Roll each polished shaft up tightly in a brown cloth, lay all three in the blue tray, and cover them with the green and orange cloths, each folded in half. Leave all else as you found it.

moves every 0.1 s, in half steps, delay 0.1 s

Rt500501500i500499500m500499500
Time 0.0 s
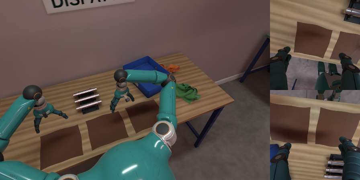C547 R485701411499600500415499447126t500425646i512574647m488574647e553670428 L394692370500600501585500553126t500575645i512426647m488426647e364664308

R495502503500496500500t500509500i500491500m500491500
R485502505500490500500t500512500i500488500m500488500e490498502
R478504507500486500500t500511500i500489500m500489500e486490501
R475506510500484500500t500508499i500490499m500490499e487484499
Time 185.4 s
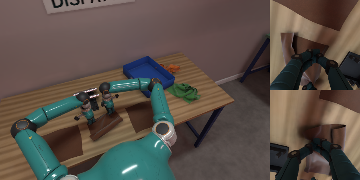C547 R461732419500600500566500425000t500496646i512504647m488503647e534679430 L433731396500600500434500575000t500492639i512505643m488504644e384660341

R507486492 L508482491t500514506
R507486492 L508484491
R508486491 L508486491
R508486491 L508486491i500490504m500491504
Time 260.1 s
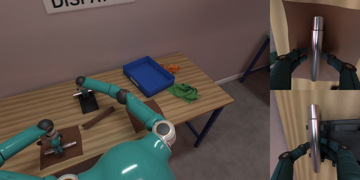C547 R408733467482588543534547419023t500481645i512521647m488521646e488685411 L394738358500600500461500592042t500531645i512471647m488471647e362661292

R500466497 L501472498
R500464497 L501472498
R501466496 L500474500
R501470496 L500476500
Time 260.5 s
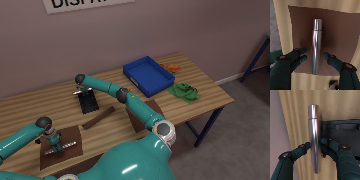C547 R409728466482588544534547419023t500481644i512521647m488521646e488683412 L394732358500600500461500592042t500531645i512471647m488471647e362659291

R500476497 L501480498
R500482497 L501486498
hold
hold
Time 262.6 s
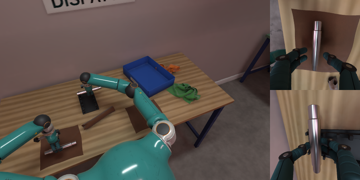C547 R421723460483590540535543417023t500481645i512521647m488521646e503682422 L394729358500600500461500592042t500531645i512471647m488471647e363658290

R552492474493500496500e548500521
R554490475493500496500e549500520
R557492475491500498500e552500519
R558492474491500498500e552500517
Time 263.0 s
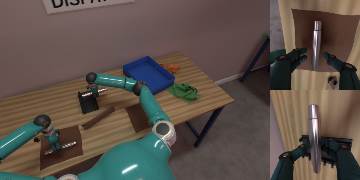C547 R433723455485592535536538415023t500481645i512521647m488521646e515683426 L394729358500600500461500592042t500531645i512471647m488471647e363658290

R562490472493502496500e552498514
R563494470493500496500e553500512
R563494470493500496500e555500511
R565492472491500495500e554498508
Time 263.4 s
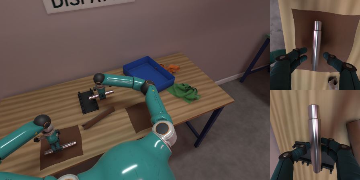C547 R446722449487594530537533413023t500481645i512521647m488521646e527683429 L394729358500600500461500592042t500531645i512471647m488471647e363658290

R566494470490500496500e556498506
R567496469491500498500e560498505
R567496469493500496500e557496502
R568494472491500495500e557494499
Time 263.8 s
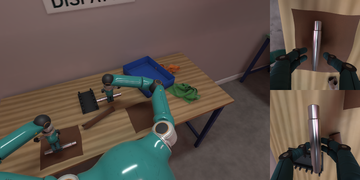C547 R461722443489596525538527412023t500481645i512521647m488521646e540683430 L394729358500600500461500592042t500531645i512471647m488471647e363658290

R568496472491502495500e561494498
R569498470491502495500e561494495
R567498469493500496500e560492492
R567496469491500498500e563490489
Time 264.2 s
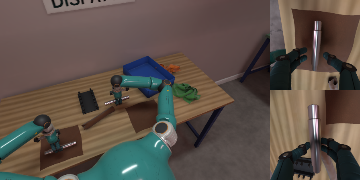C547 R476723436492598520538521410023t500481645i512521647m488521646e553682429 L394729358500600500461500592042t500531645i512471647m488471647e363658290

R569498470490500496500e563490486
R568498472491500495500e563486483
R565500472493500496500e560486481
R562500472493500496500e560482478
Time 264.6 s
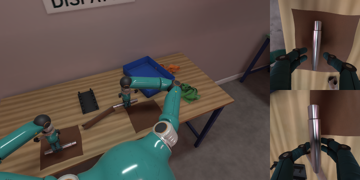C547 R490724430494599514538515409023t500481645i512521647m488521646e567680425 L394729358500600500461500592042t500531645i512471647m488471647e363658290

R561500473493500496500e557480475
R561498473493500496500e558474471
R558502474493500496500
R557500475493500496500
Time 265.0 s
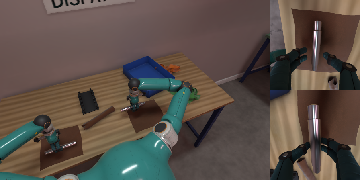C547 R503725424496600509539510408023t500481645i512521647m488521646e580675419 L394729358500600500461500592042t500531645i512471647m488471647e363658290

R554502475493500496500
R550502477494500498500
R548506479494500498500
R545508479494500498500
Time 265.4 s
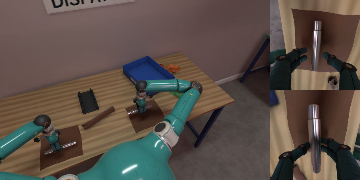C547 R515727419498600504539504408023t500481645i512521647m488521646e590669411 L394729358500600500461500592042t500531645i512471647m488471647e363658290

R541510480496500499500
R538510481496500499500
R536508484497500497500
R532508485497500497500
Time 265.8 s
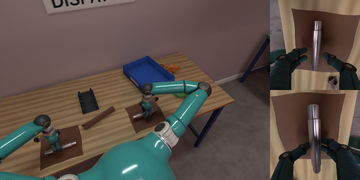C547 R522730416499600502539502408023t500480645i512521647m488521646e595663405 L394729358500600500461500592042t500531645i512471647m488471647e363658290

R522504490496502499500
R511500494
R501494498500500500500m500476490
R500494500
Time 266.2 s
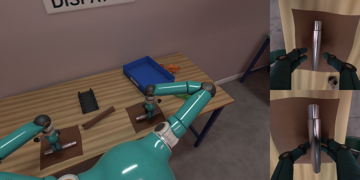C547 R526732414500600500539500408023t500480645i512521647m488521646e598659400 L394729358500600500461500592042t500531645i512471647m488471647e363658290

hold
hold
R499496502
R500500503
R499502504
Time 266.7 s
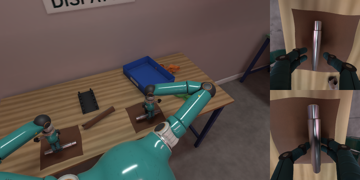C547 R526732414500600500539500408023t500480645i512521647m488521646e598659400 L394729358500600500461500592042t500531645i512471647m488471647e363658290

R499504504
R499506504
R500508503
R500508503
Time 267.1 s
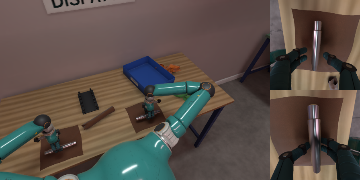C547 R526735416500600500539500408023t500480645i512521647m488521646e597661401 L394729358500600500461500592042t500531645i512471647m488471647e363658290

R499508502
R499508502
R500508500
R500506497
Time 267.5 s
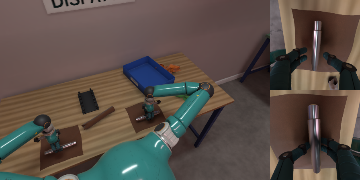C547 R526738416500600500539500408023t500480645i512521647m488521646e597662402 L394729358500600500461500592042t500531645i512471647m488471647e363658290

R500502497
R500500500
R500498500
hold
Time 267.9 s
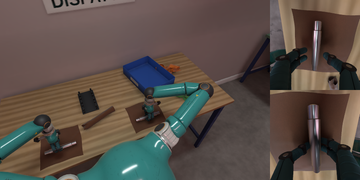C547 R526739416500600500539500408023t500480645i512521647m488521646e597663403 L394729358500600500461500592042t500531645i512471647m488471647e363658290

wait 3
R498496499
hold
hold
R498502499t500520492i500481493m500482493
Rt500507498i500493498m500494498
Rt500499500i500501500m500501500
Rt500498500i500502500m500502500
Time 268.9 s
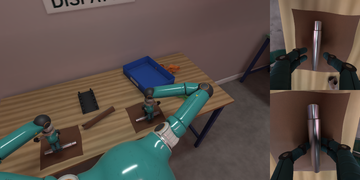C547 R526739416500600500539500408025t500479646i512521647m488521646e597663403 L394729357500600500461500592042t500531645i512471647m488471647e363658290

Rt500498500i500504500m500503500
Rt500497500i500504500m500504500
Rt500492500i500506500m500506500
Rt500493500
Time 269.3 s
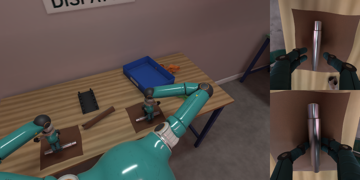C547 R526740416500600500539500408032t500476646i512525647m488525647e597663403 L394729357500600500461500592042t500531645i512471647m488471647e363658290

Rt500496500
Rt500499500
hold
hold
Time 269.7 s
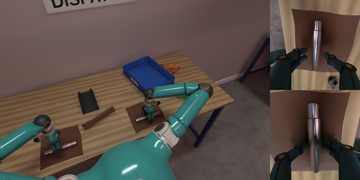C547 R526740416500600500539500408042t500470646i512529647m488529647e597663403 L394729357500600500461500592042t500531645i512471647m488471647e363658290

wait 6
R502492501
R502482501
R500474500
R500468500
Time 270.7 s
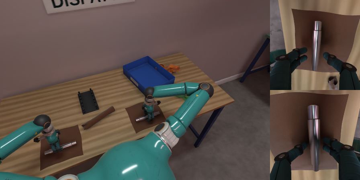C547 R526737416500600500539500408042t500470646i512529647m488529647e597661402 L394729357500600500461500592042t500531645i512471647m488471647e363658290

R500464500
R500462500
R507464498
R514466496
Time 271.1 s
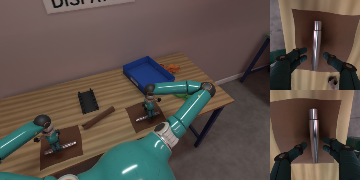C547 R526729416500600500539500408042t500470646i512529647m488529647e598658399 L394729357500600500461500592042t500531645i512471647m488471647e363658290

R521470492
R525476490
R522482490
R517488493
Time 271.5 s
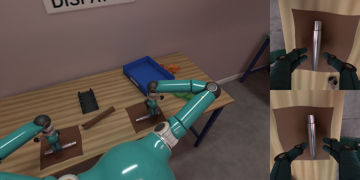C547 R531723414500600500539500408042t500470646i512529647m488529647e601651391 L394729357500600500461500592042t500531645i512471647m488471647e363658290

R508494497
R503498500
hold
hold
hold
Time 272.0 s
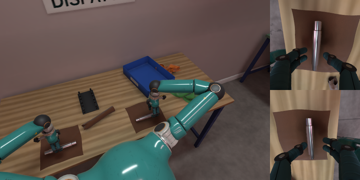C547 R532722413500600500539500408042t500470646i512529647m488529647e602649389 L394729357500600500461500592042t500531645i512471647m488471647e363658290

hold
L504490501
L507480504
L513474506
L519472509
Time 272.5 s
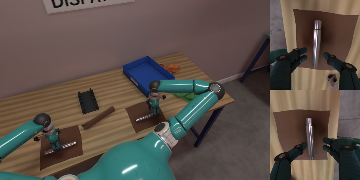C547 R532722413500600500539500408042t500470646i512529647m488529647e602649389 L395726358500600500461500592042t500531645i512471647m488471647e363657291

L528470511
L533472513
L539478516
L542484516e511482533
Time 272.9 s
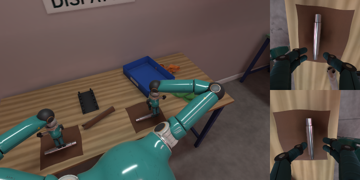C547 R532722413500600500539500408042t500470646i512529647m488529647e602649389 L403720361500600500461500592042t500531645i512471647m488471647e364654297

L536490513
L527496508
L514498505
hold
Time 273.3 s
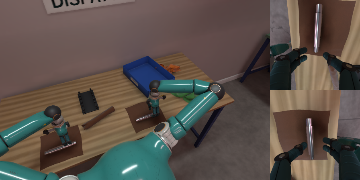C547 R532722413500600500539500408042t500470646i512529647m488529647e602650389 L409718363500600500461500592042t500531645i512471647m488471647e366652302

hold
L500502500
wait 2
L499500502
hold
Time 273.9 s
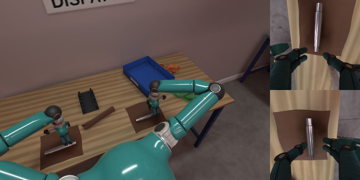C547 R532722413500600500539500408042t500470646i512529647m488529647e602650389 L409719363500600500461500592042t500531645i512471647m488471647e366652302

hold
hold
B500499500
B499496499
L502500501 B497491497
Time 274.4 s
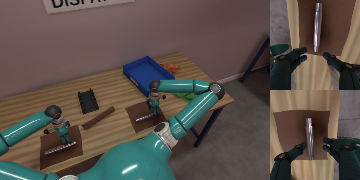C547 R533722413500600500539500408042t500470646i512529647m488529647e602650389 L409719363500600500461500592042t500531645i512471647m488471647e367652302

B496487495
B494483493
B493478492
B492474491
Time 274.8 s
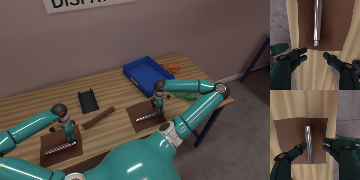C547 R541722414500600500537500407042t500470646i512529647m488529647e608650389 L416719367500600500463500593042t500531645i512471647m488471647e371652305

B491471489
B490469488
B489467488
B489465487
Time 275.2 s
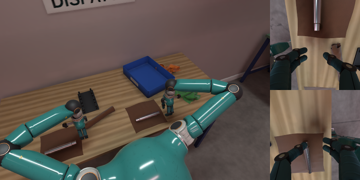C547 R560722416500600500534500406042t500470646i512529647m488529647e628650389 L434719373500600500466500594042t500531645i512471647m488471647e388652315

B488463486
B488462486
B488462486
B488464487
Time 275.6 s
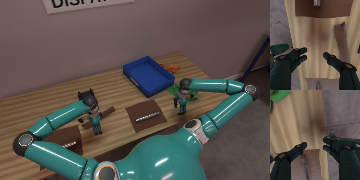C547 R581722418500600500530500405042t500470646i512529647m488529647e648650388 L454719380500600500470500595042t500531645i512471647m488471647e405652324

B488464487
B489466487
L500500500 B490468488
B491470489
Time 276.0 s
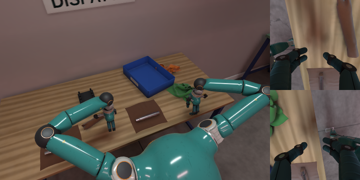C547 R601722419500600500526500403042t500470646i512529647m488529647e667650386 L472719386500600500474500597042t500531645i512471647m488471647e421652331

B492473490
B492476491
B493480493
B495484494
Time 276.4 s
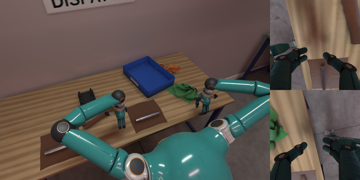C547 R615722418500600500524500403042t500470646i512529647m488529647e680650384 L485719389500600500476500597042t500531645i512471647m488471647e433652336

B497489496
B498493497
hold
hold
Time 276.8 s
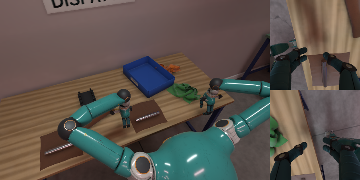C547 R620722418500600500523500403042t500470646i512529647m488529647e684650383 L490719391500600500477500597042t500531645i512471647m488471647e437652338

hold
hold
hold
R497500500t500501500i500499500m500499500 Li500501500m500501500
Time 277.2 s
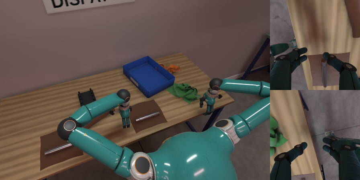C547 R619722418500600500523500403042t500470646i512529647m488529647e684650383 L489719390500600500477500597042t500531645i512471647m488471647e437652337

R484500500500498500500t500505500i500495500m500495500 L504502501t500496501i500505500m500505500
R472500502 L510504504500498500500
R460500502500496500500t500505500i500495500m500495500 L514506505t500496500i500505500m500505500
R455500500500496500500t500501500i500499500m500499500 L517506505500496500500t500494500i500504500m500505500
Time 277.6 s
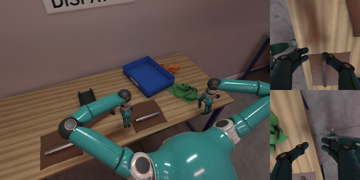C547 R614722419500600500524500403032t500475646i512524647m488524647e683655391 L491719391500600500476500597034t500527646i512476647m488476647e437652339

R450500499500496500500t500508498i500494499m500495499 L520508504500496500500t500495499i500503499m500503499
R445500499500496500500t500502500i500497500m500497500 L520508504500496500500t500488496i500509497m500509497
R440502498500494500500t500506498i500495499m500495499 L522510506500496500500t500497499i500503499m500502499
R438502498500494500500t500499500i500500501m500500501 L522510506500496500500t500493498i500506499m500506499
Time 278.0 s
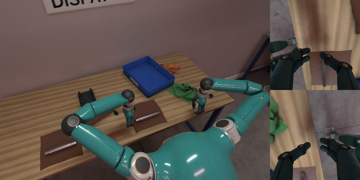C547 R604722418500600500527500404025t500479645i512521646m488521646e678665402 L495721392500600500474500597020t500519644i512481645m488482645e439652342

R436502497500494500500i500501500 L523508507500496500500t500504502i500497502m500497502
R435502496500494500500t500498501 L524508506500496500500
R435502496502494501500 L524510506500496500500t500505502
R433502494502494501500t500499501 L526510507500496500500
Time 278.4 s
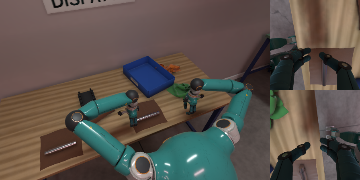C547 R588723417500600500532500405026t500478645i512521646m488521647e661679421 L501723393499600500471500596024t500521645i512480647m488480647e442653349

R434502493500494500500 L526510507501496498500i500499500m500499500
R433504491500494500500e423512539 L526510507501494498500
R436504491500494500500e431492530 L523510507
R437502490500494500500e435490525 L523508507500496500500
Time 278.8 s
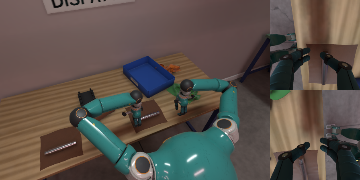C547 R573723416500600500536500407027t500478646i512521646m488521647e645682430 L507725395500600500467500595025t500522646i512479647m488479647e445654354

R439504491502496501500e433498521 L524508506500496500500
R440506490502496501500e434496517 L524510506500496500500
R445510489e444486512 L522508506500496500500
R448512489e450492509 L519508506500496500500
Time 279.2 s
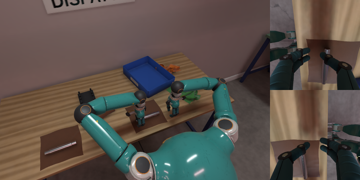C547 R560724414500600500539500408027t500478646i512521646m488521647e631680434 L512727396500600500464500593025t500522646i512479647m488479647e448654358

R453514490e451506507 L519508506500496500500
R455514490e452510506 L519506506
R463516491 L516506503500498500500
R470512492 L513504503500498500500
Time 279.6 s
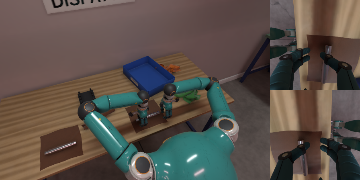C547 R551728411500600500539500408027t500478646i512521646m488521647e621682435 L515729397500600500462500593025t500522646i512479647m488479647e451654362

R483506495
R493502499 L503502500
hold
hold
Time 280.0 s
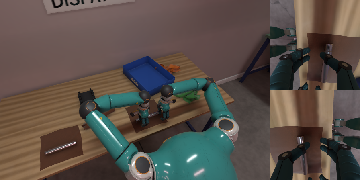C547 R548729411500600500539500408027t500478646i512521646m488521647e618682435 L516729397500600500462500592025t500522646i512479647m488479647e452654363

R500502500 L500502500
R498506499 L497506500
R497510497 L496510499
R497514497 L496514499
R497518497 L496518499e500500500
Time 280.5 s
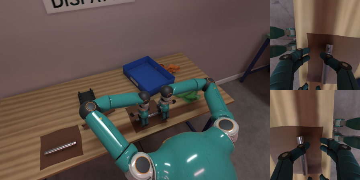C547 R548730411500600500539501408027t500478646i512521646m488521647e618683435 L516731397500600500462500592025t500522646i512479647m488479647e451656363

R497522497 L496522499e497502500
R497524497 L496522499
R497524497 L498524499
R498522499 L498524499
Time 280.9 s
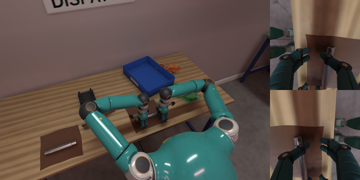C547 R547735410500600500539500408027t500478646i512521646m488521647e617686435 L515735397500600500462500592025t500522646i512479647m488479647e451657363

R500522500 L500522500
R500520500 L500520500
R500516500 L500518500
R500512500 L500512500
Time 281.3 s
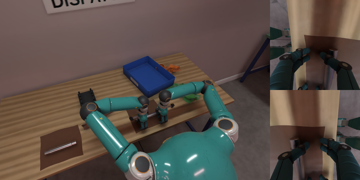C547 R547739410500600500539500408027t500478646i512521646m488521647e617689435 L515740397500600500462500593025t500522646i512479647m488479647e451660364

R500508500 L499506502
L499504502
hold
hold
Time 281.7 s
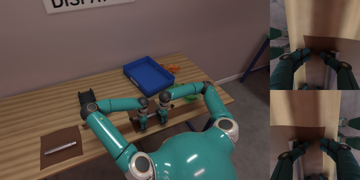C547 R547740410500600500539500408026t500478646i512521646m488521647e617689435 L515741397500600500462500593025t500522645i512479647m488479647e451660364

Rt500506500i500496500m500495500 L500504500t500495500i500505500m500505500
L500506500
Ri500496500m500495500 L499506502i500505500
R500506503t500506499i500495500m500495500 Lt500495500i500505500m500505500
Rt500506499m500495500 L497506500t500495500i500505500m500504500
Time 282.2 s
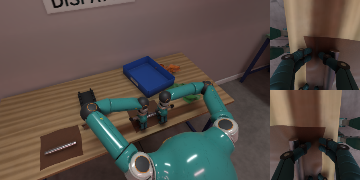C547 R547740410499600501539501408017t500482646i512517646m488516646e617689435 L515741397500600500462500592015t500517645i512485647m488484646e451660364

Rt500506500i500496500m500495500 L497506500i500505500m500504500
R500504503t500505500i500496500m500496500 L497506500t500495500i500505500m500504500
Rt500505500i500496500m500496500 L497506500t500495500i500505500m500504500
R500504503t500506500i500496500m500496500 Li500505500m500504500
